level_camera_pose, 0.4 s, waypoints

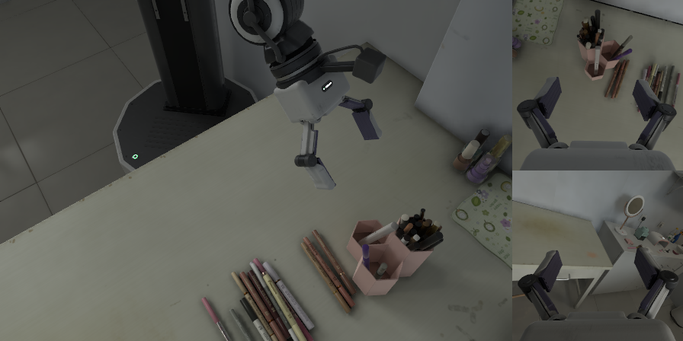R -656 266 438, 27 7 -96, -86 -43 -27, 96. L 113 424 295, 50 73 -47, -67 -2 -75, 95. Camera 607, -2 83 56, 100 3 0
R336566359527507404414457473096 L528606324550573453433498425095

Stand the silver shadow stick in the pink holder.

L526599326550573454434498425096
